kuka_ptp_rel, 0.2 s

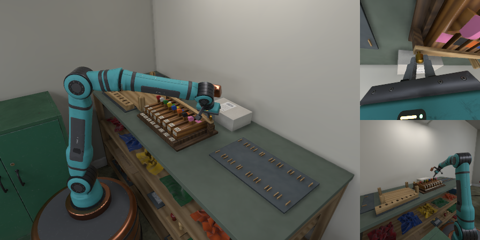R joints 88 7 93 34 68 -76, 206 -716 985, 53 -20 -83, 36 93 0, 19. Base. Camera -887 -622 1610, 86 6 -51, 6 -100 -1

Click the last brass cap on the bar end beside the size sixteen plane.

PTP_REL {A1 0.06, A2 0.04, A3 0.52, A4 0.13, A5 -0.43, A6 -0.39}
GRIP(0.0)
